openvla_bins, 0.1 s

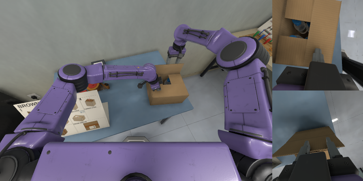R 255 -192 728, 1 55 84, 100 -7 4, 56. L 155 -11 703, 44 41 80, 8 87 -49, 0. Base. Head 0 60. Camera 758, 0 -50 -87

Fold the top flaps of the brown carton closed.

129 134 125 128 128 128 152 128 128 128 128 128 128 0 128 128 128 128 128
